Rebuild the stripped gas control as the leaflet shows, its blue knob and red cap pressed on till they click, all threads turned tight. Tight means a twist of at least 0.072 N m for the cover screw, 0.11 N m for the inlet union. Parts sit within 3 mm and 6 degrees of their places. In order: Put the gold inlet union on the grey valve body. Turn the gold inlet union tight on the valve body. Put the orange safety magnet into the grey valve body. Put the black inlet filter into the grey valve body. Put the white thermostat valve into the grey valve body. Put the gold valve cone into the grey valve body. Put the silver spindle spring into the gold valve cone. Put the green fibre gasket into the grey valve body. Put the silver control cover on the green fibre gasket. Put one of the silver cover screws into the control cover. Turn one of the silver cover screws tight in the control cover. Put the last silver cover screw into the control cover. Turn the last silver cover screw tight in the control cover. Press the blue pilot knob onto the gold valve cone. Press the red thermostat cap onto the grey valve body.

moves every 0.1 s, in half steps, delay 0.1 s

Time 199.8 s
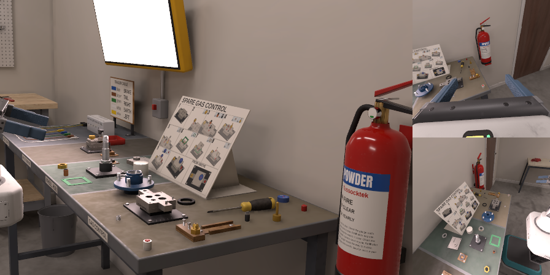C511 R419548506592529525524506403110e355458547

hold
R507504507498486504500
R518510519497466508500
R530516526493450513500
R535520531491438515460
R535520535487430515460
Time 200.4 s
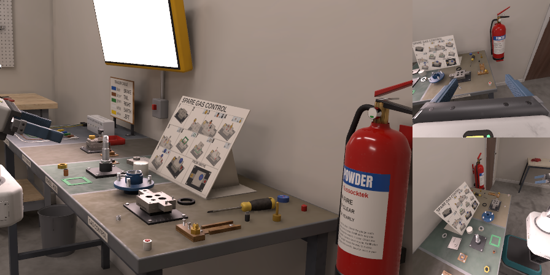C511 R423551510579537548550505414106e359459542

R533520531485428513460
R531520530485430511460
R531522530483430509460
R530522528481430508460
R530522524480430506500
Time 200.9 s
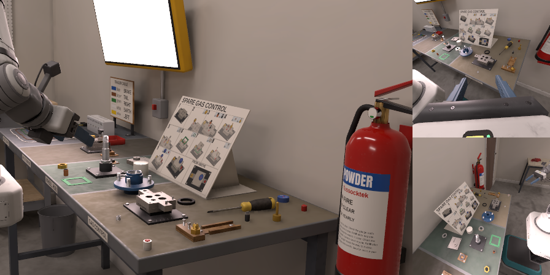C511 R432556518529554579593504463061e375465532

R530522522480432502500
R532522519480432498500
R532522517482430495500
R533524515482430495500
R535524515481430491500
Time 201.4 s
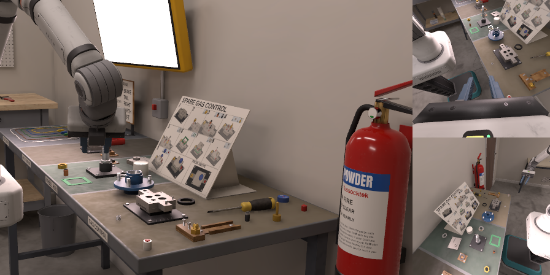C511 R440562523477568569596503528034e393472533

R537524515483430489500
R537524513485432487500
R539524511487432485500
R541524511489430483500
R543524511490430481500
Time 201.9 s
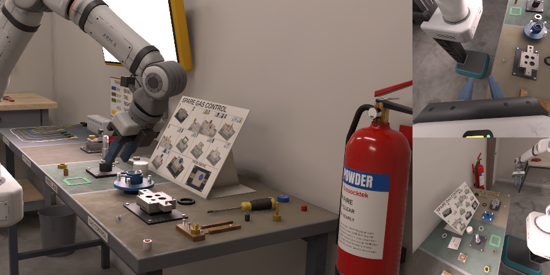C511 R451569526451581533559503581034e406477542

R545526512492430481500
R547528512494430480500
R547528514498430480500
R549528514500432478500
R549528514502432478500
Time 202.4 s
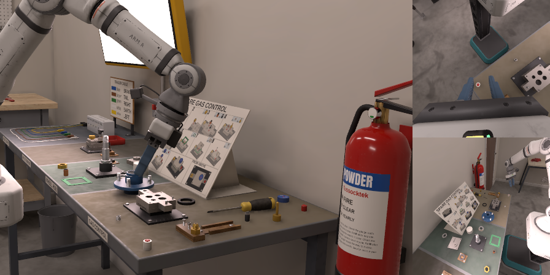C511 R464576529457590497496501600034e412477552

R549530516506430479500
R552532518509430481500
R552532520511430483500
R552532520513430485500
R552532522515430485500
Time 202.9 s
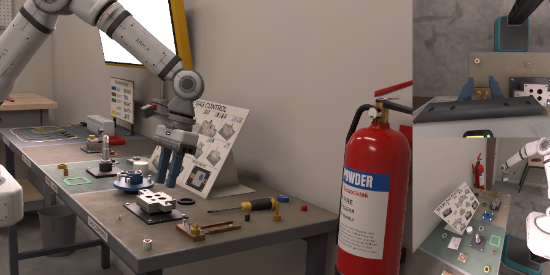C511 R478585534481597484436500577034e413477558

R550532524517430487500
R548530524517430491500
R548532524519432492500
R546536524520432494500
R536540519516446497500
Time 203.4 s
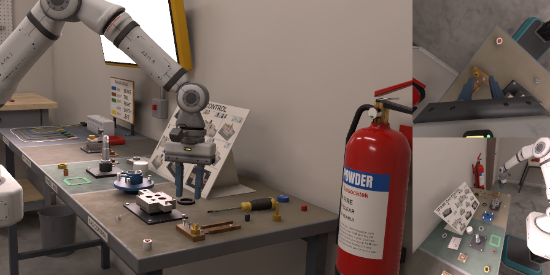C511 R491594540498600494402500522034e418481558

R521546512510466497500
R508536505504484500500
R502516502
hold
hold
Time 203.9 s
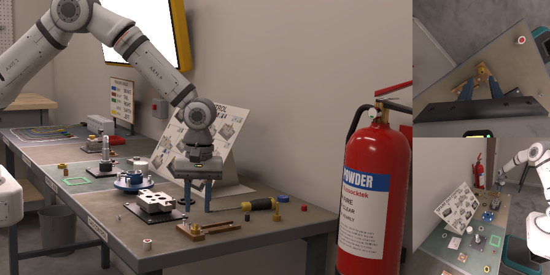C511 R496602543500600500400500499034e424487557

hold
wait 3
R497518492
R495536486
R495542488
R498538494
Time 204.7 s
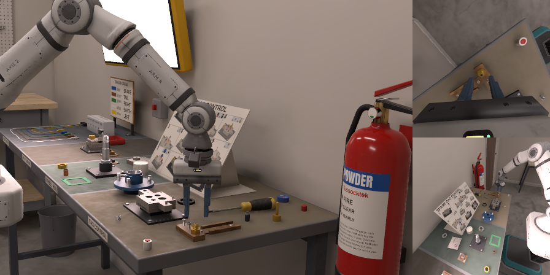C511 R495606541500600500400500499034e425489556

R498534498
R500530498
R500516498
R500504500
hold
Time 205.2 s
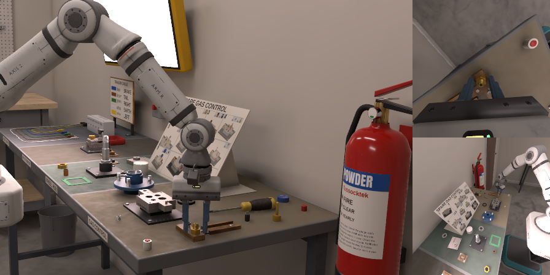C511 R495614540500600500400500499034e428493555

hold
R500500500500500498466
hold
hold
hold
hold
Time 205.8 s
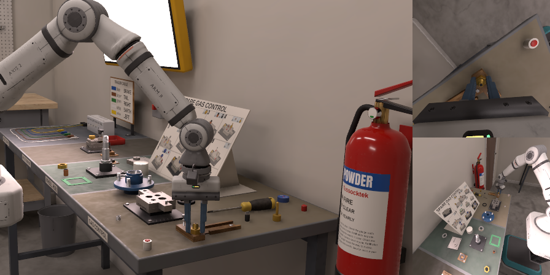C511 R495614540501600500400501499022e428493555

hold
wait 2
R500486500
R498470502500498500500
R489454517500488500500
R477446536500472500500
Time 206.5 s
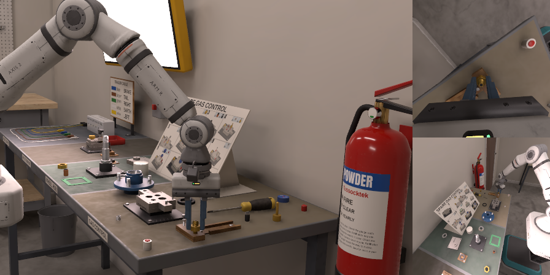C511 R495611540500600500400500499021e427491555

R459450566500450500500
R447458587500434502500
R440464597500426502500
R438470599502424500500
R438476599502422500500
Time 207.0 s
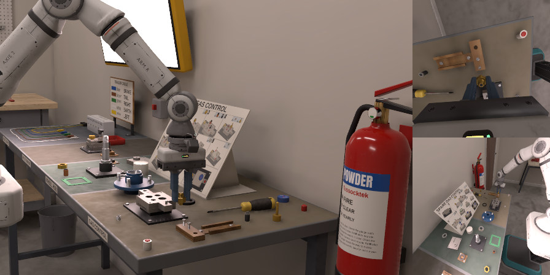C511 R484599559500600500412500452021e415479565

R436482600500422500500
R436490602500422500500
R438496601502422500500
R440500597502424502500
R443506591500430502500
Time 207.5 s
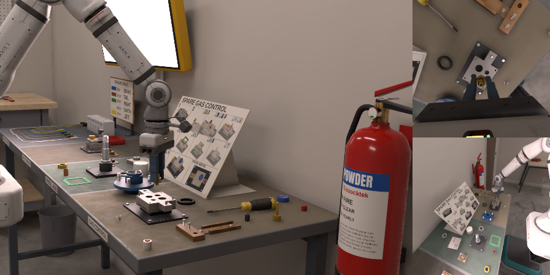C511 R467595586501600500467500405021e403470577

R459518564500450500500
R479528534502474500500
R493522511
R500508502500498500500
R500500500
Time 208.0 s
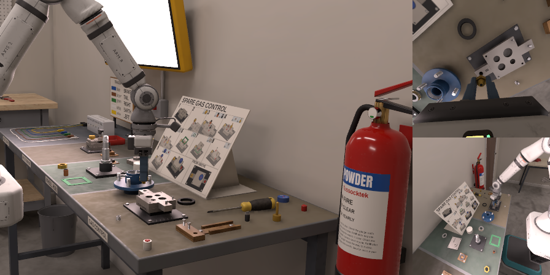C511 R458600601500600501506501400021e401470584

hold
hold
hold
hold
hold
R502514500
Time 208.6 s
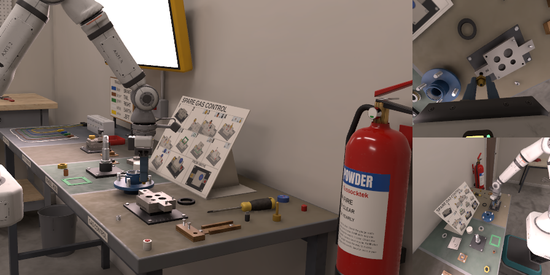C511 R458600601500600500506500400021e401470585

R504526500
R504526500
R502516500
R500510500
R500510500
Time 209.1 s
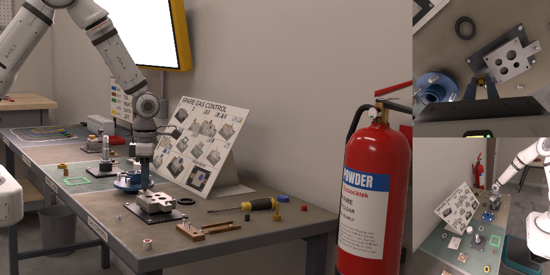C511 R458605601500600500506500400021e405472586

hold
hold
R500504500500550500500
R500506498500600500500
R500506498500618500500
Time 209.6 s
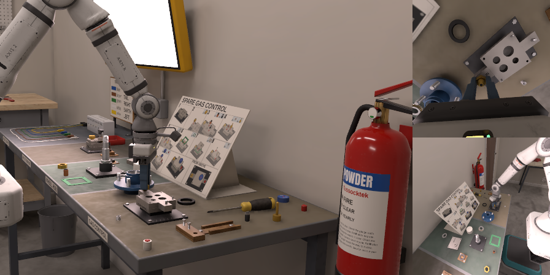C511 R459606601500600500481500402021e406473586

R500506498500620500500
R500506498500622500500
R500506498500622500500
R500506498500620500500
R500506500500620502500
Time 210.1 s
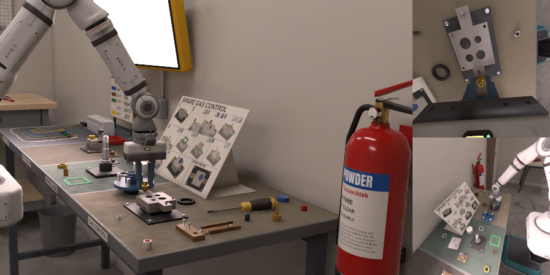C511 R458606601501600500403501474021e406473586

R500506500500622502500
R500506500500622500500
R500506500502622500500
R500506500502622500500
R500506500500622500500
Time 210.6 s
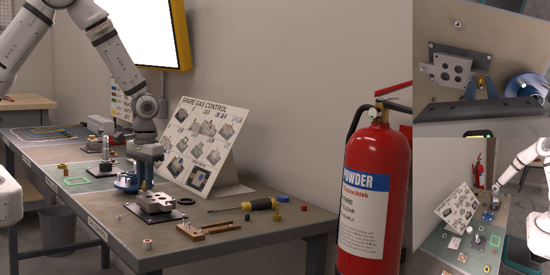C511 R458606601500600500435501576021e406473586

R500506500500620500500
R500506500502620500500
R500506500502622500500
R500506500502622500500
R500504500502622500500
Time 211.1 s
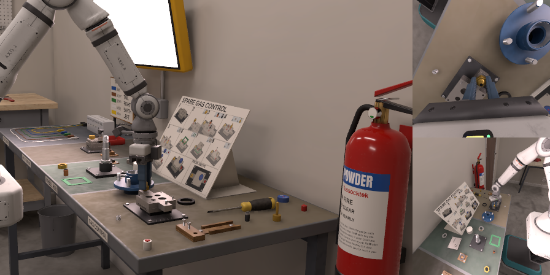C511 R458606601500600499540501592021e406473586

R500504500502622500500
R500504500502620500500
R500504500502620500500
R500504500502622500500
R500504500502622500500
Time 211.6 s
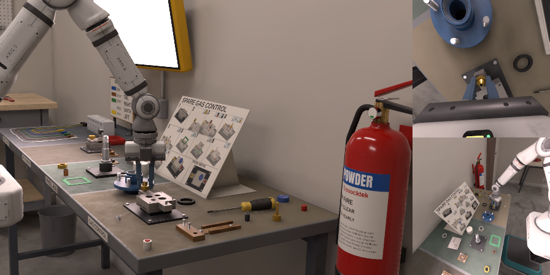C511 R458606601500600499600500504021e406473586

R500504500502622500500
R500504500502622500500
R500504500502612500500
R500504500500572500500
hold
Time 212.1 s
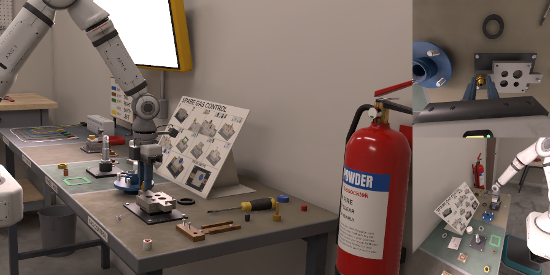C511 R458606601500600500553500415021e406473586

hold
hold
R500500500
hold
hold
hold
R500500500500500500511
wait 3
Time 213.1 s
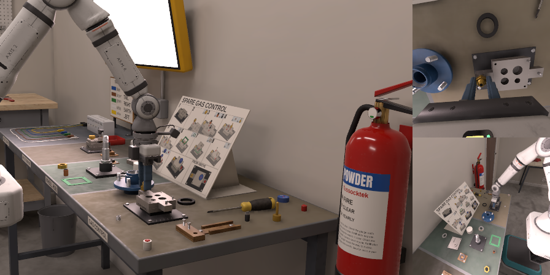C511 R459606601500600500549500413028e406473586

hold
hold
R500500500500482500500
R500502500500438500500
R500504500500402500500
R500502500500386500500
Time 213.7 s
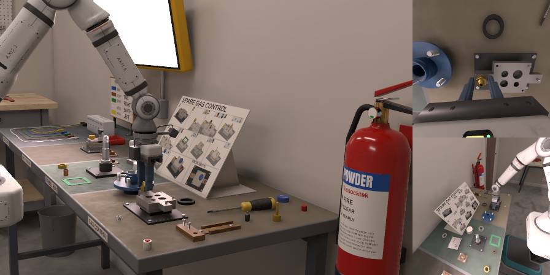C511 R459606601500600500565500424032e406473586

R498500500500384500500
R498500498500384500500
R500500498500384500500
R500498500500384500500
R500498500500384500500
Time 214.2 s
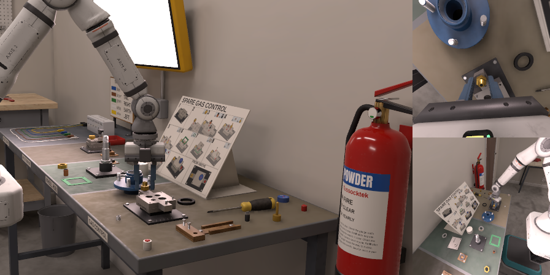C511 R458607601500600500598500522032e406473586

R500500500500384500500
R500500500500384500500
R500500500500384500500
R500498500500384500500
R500498500500384500500
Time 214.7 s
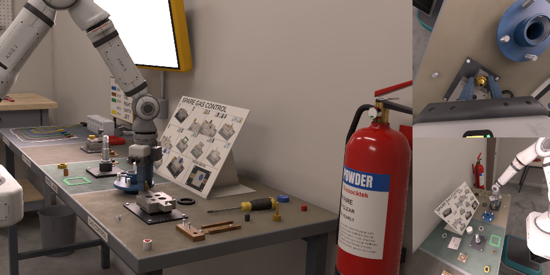C511 R458606601500600500526500597032e406473586

R500500500500384498500
R500500500500384498500
R500498500500384500500
R500498500498384500500
R500500500498384498500
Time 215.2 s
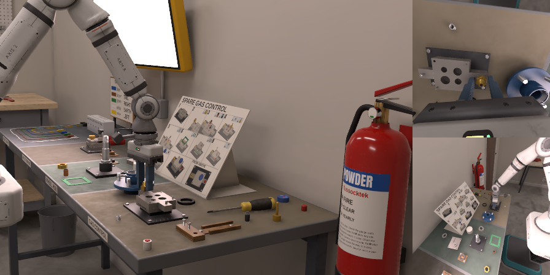C511 R459606601500600500426500568032e406473586

R500500500500384500500
R500498498500384500500
R500500498500384500500
R498500500500384500500
R500500502500384500500
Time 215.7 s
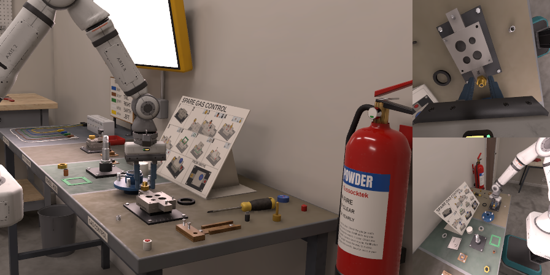C511 R459606600500600500406500466032e406473586

R500498500500402498468
R500498500500446500500
R500500500500484500500
R500500500
hold
